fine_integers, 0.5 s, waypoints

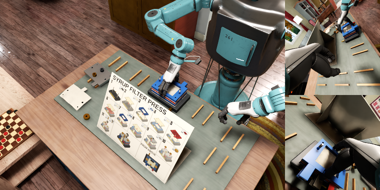R 560 -117 92, -2 -2 -100, 100 0 -2, 94, tips 15 -10 124, 21 99 125, 4 100 125. L 620 219 210, 0 0 -100, -41 91 0, 34, tips 15 -22 124, 21 -71 125, 4 -71 125. Base. Camera 1196 301 1012, -44 -42 -79, -66 75 -3
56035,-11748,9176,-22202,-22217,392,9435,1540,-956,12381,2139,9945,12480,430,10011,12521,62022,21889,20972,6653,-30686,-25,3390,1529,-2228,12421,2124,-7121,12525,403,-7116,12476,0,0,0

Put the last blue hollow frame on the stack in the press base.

56011,-11722,9225,-22187,-22223,402,9600,1528,-1852,11993,2145,11001,12168,427,11036,12339,62005,21869,21007,6526,-30784,37,3400,1542,-2203,12424,2121,-7127,12523,408,-7068,12472,16,4,0
